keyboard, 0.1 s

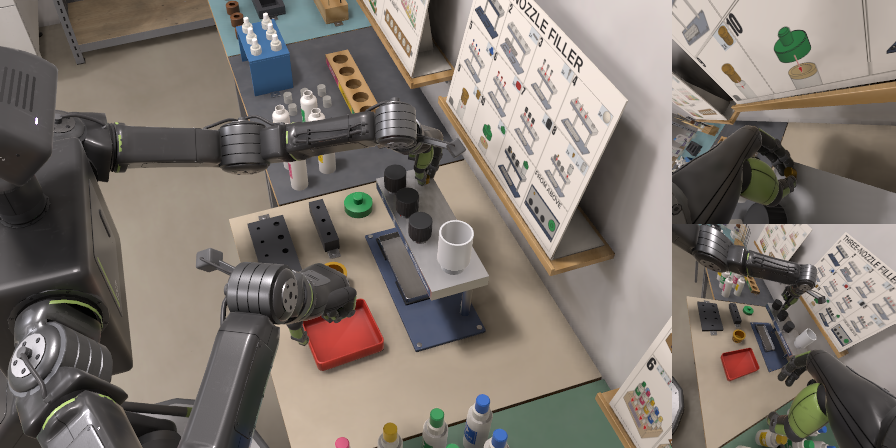R -71 834 577, -1 100 0, 56 1 83, 45, tips 15 17 124, 24 77 125, 7 77 125, -10 40 65, -21 39 59. L 121 963 997, 0 100 0, -48 -1 -88, 7, tips 15 -33 124, 23 -57 125, 6 -54 126, -10 -40 61, -21 -40 55. Base. Camera 1151, -4 74 67, 100 5 0

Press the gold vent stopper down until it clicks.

L> x7 thumb 0 -1 0 little 0 0 -2
